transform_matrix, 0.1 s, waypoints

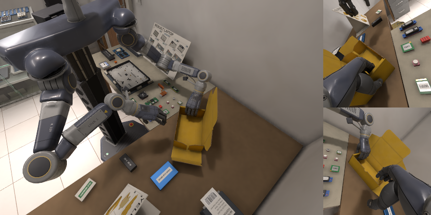R 394 -45 173, 14 11 -98, 78 59 18, 67, tips 15 7 125, 21 89 126, 4 90 125, -13 93 122, -27 90 109. L 497 193 38, 0 0 -100, 1 100 0, 3, tips 19 -42 122, 21 -62 125, 5 -58 124, -12 -57 120, -27 -61 109. Base. Camera 647 -390 805, -32 53 -78, 87 50 -2
right matrix: -0.603 0.785 0.140 0.394 0.797 0.594 0.107 -0.045 0.001 0.176 -0.984 0.173; gripper: 0.067; thumb: 0.015 0.007 0.125; index: 0.021 0.089 0.126; middle: 0.004 0.090 0.125; ring: -0.013 0.093 0.122; little: -0.027 0.090 0.109
left matrix: -1.000 0.011 0.002 0.497 0.011 1.000 -0.004 0.193 -0.002 -0.003 -1.000 0.038; gripper: 0.003; thumb: 0.019 -0.042 0.122; index: 0.021 -0.062 0.125; middle: 0.005 -0.058 0.124; ring: -0.012 -0.057 0.120; little: -0.027 -0.061 0.109
base: 0.000 0.000 0.000

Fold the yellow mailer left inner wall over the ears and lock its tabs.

right matrix: -0.639 0.758 0.135 0.398 0.770 0.628 0.114 -0.114 0.002 0.176 -0.984 0.160; gripper: 0.074; thumb: 0.015 0.002 0.124; index: 0.021 0.091 0.125; middle: 0.004 0.091 0.125; ring: -0.013 0.092 0.122; little: -0.028 0.093 0.108
left matrix: -0.997 0.076 -0.002 0.478 0.076 0.997 -0.001 0.175 0.002 -0.001 -1.000 0.035; gripper: 0.000; thumb: 0.018 -0.064 0.110; index: 0.020 -0.044 0.118; middle: 0.004 -0.054 0.122; little: -0.027 -0.062 0.109
